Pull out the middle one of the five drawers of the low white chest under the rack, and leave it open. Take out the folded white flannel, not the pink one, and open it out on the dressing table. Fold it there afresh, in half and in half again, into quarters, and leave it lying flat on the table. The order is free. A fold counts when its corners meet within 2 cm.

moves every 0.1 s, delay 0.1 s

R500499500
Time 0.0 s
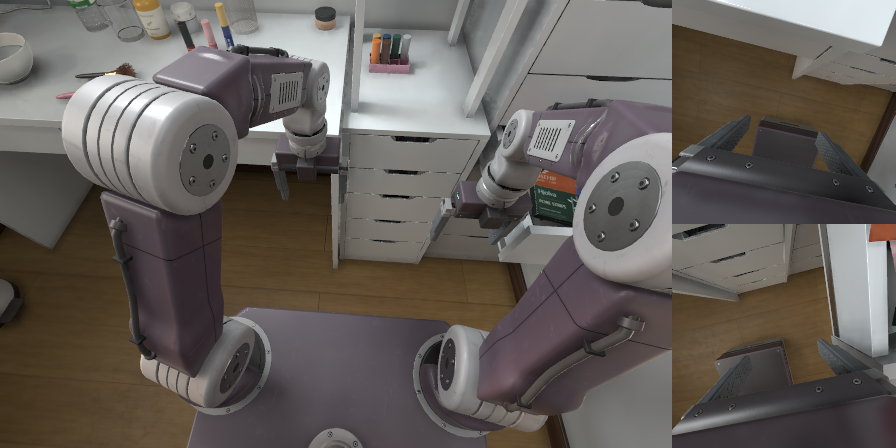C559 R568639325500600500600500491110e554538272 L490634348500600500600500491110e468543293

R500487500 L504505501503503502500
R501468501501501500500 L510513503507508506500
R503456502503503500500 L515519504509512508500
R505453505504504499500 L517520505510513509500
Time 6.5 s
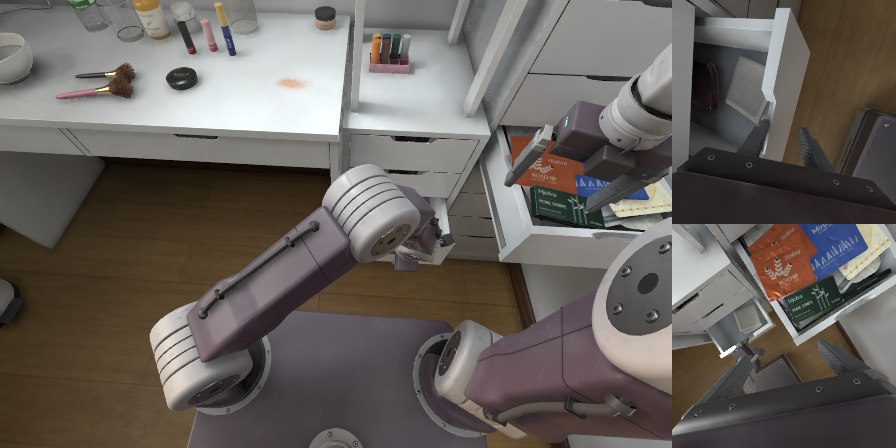C559 R586597322507598516591500458110e549537257 L545691340503593536492536407050e511575299

L495499443487500501500
L495499443487500501495
L495498443487500501500
L495495448488500501500
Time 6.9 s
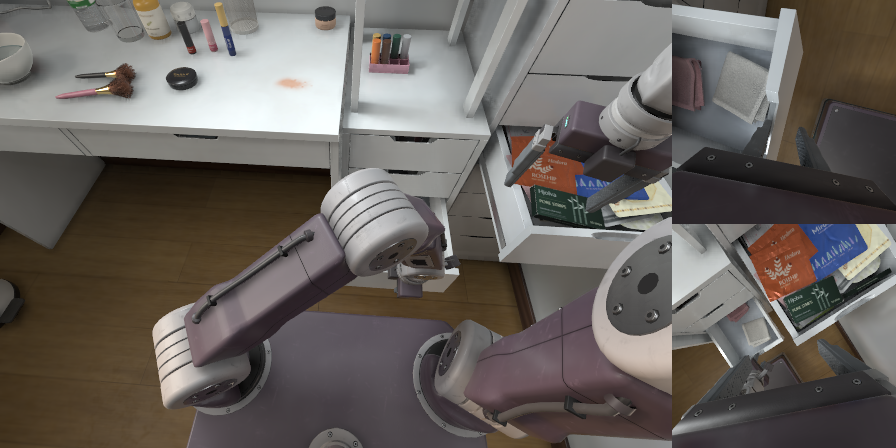C559 R586597322507598516591500458110e549537257 L543690318502598520492520402042e511569292

L497482472489500501500
L499468501491500501500
L503468523493500501504
L505478536495500501509
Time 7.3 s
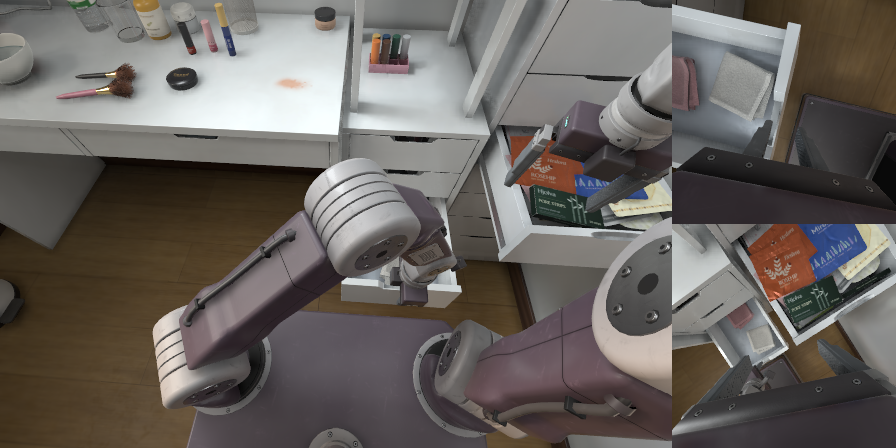C559 R586596322507598516591500458110e549537257 L542681312501600507491507401040e507563290

R500500500 L508488543496500501500
L509495546498500500509
L509498546499500500500
L509498546499500500506
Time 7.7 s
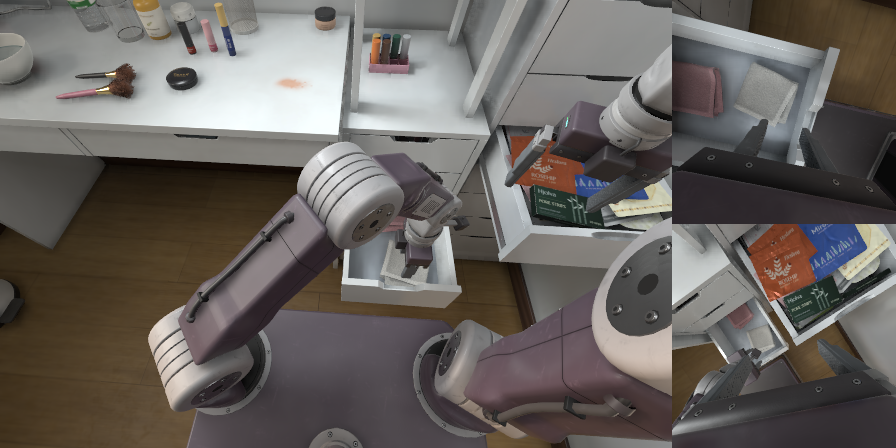C559 R586597322507598516591500458110e549537257 L546676330500600502491502400054e505567299

L509497547499500500500
L508497544499500500500
L505499527
L502500510
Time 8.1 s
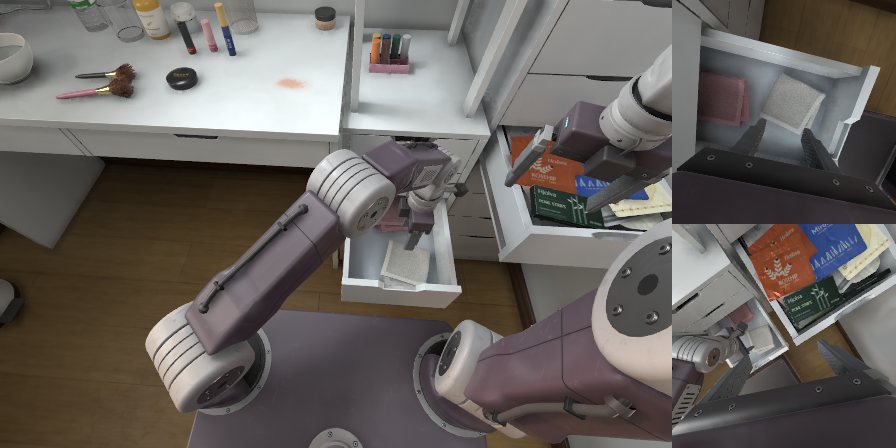C559 R586597322507598516591500458110e549537257 L550675348500600499491499400060e506579309

hold
hold
hold
hold
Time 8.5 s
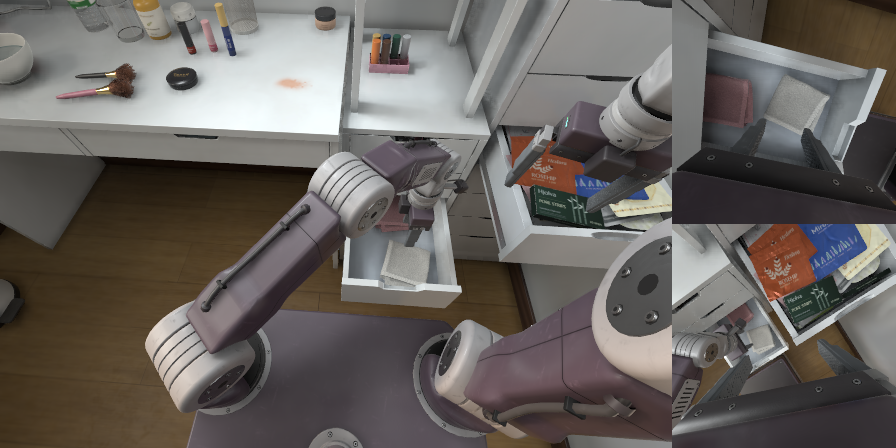C559 R586597322507598516591500458110e549537257 L550675349500600500491500400060e506582311

hold
L500499499
hold
L500499499
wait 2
L506519502500506497495
L512539505499512494491
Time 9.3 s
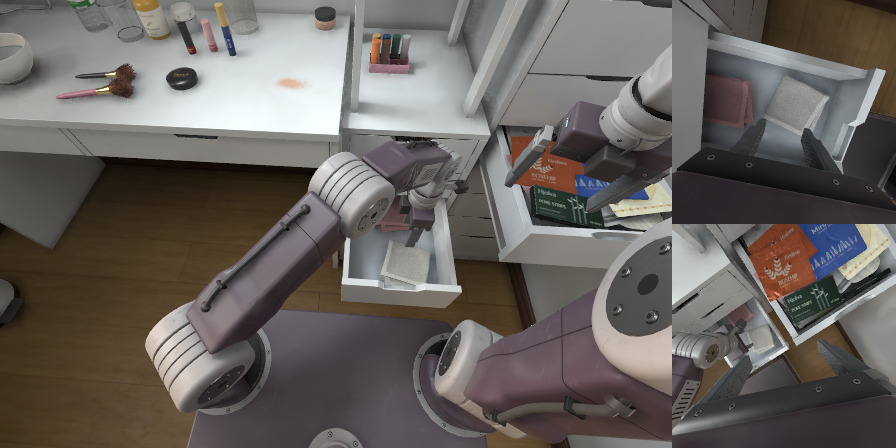C559 R586597322507598516591500458110e549537257 L551676349500600500490500400060e506582310

L514547506498515492500
L513545506499514492500
L510538504500510494500
L506532502500505497500
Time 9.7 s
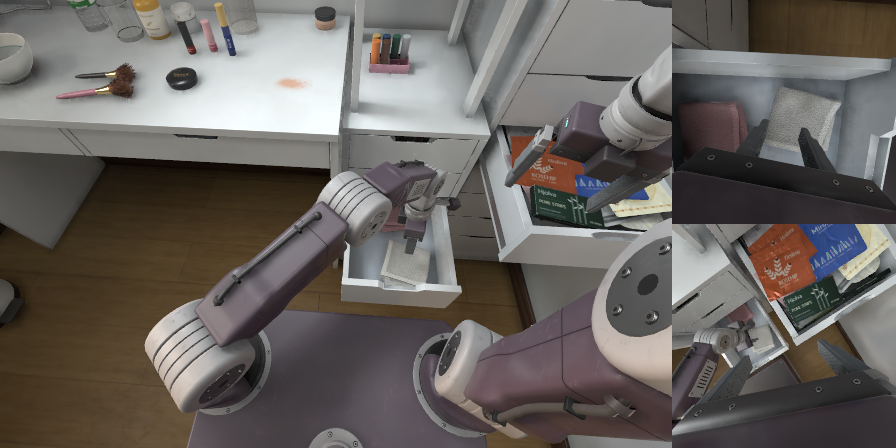C559 R586597322507598516591500458110e549537257 L556695351509599496471499404051e508596314

L503525501500502498500
L501521501
L500519501
L499517500501500500489
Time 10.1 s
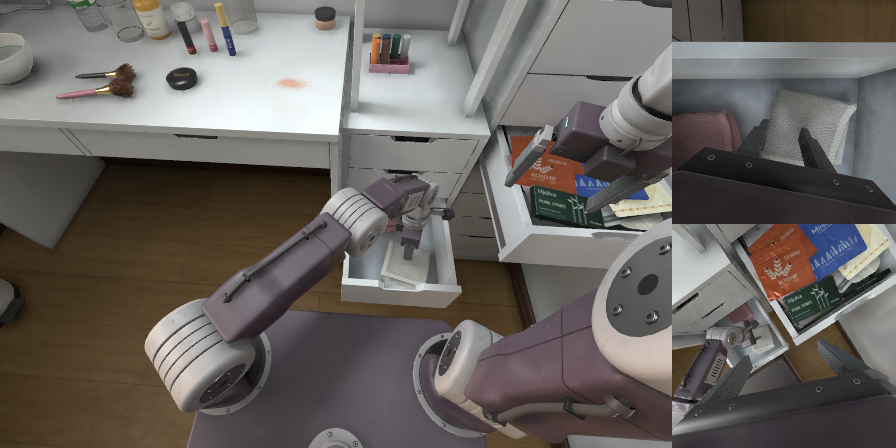C559 R586597322507598516591500458110e549537257 L557705351511599496468499405051e509607316

L499510499
L500503498500500500479
L499501498
L499501498500500499490
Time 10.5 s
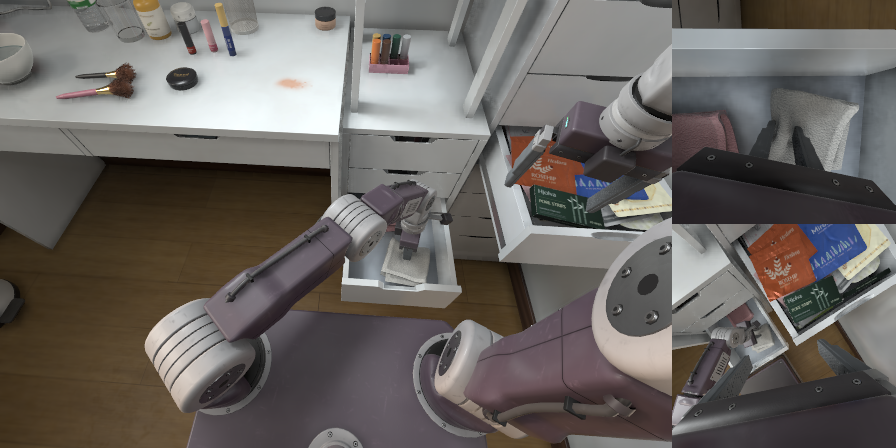C559 R586597322507598516591500458110e549537257 L557709351511599496468499405030e509611316

hold
L499500498500500500490
hold
L499501498500500500493
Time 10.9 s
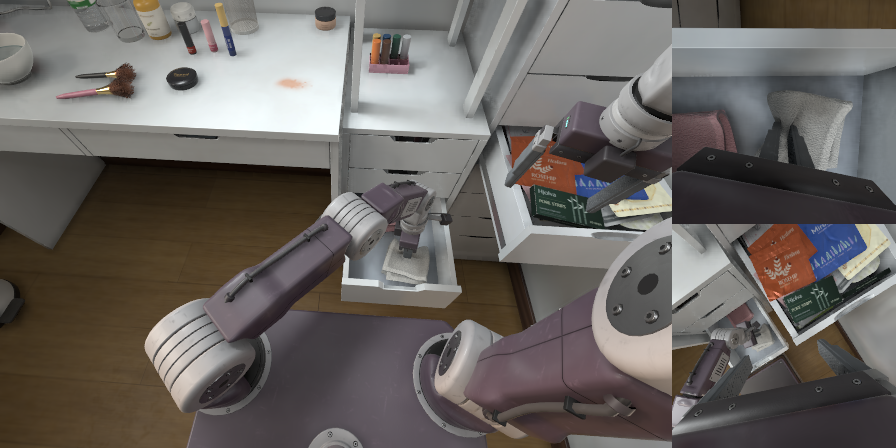C559 R586597322507598516591500458110e549537257 L557709351511599496468500405014e509610316

L498501497500500500493
L498499497500500500494
L496490495500500500494
L493479493500500500494
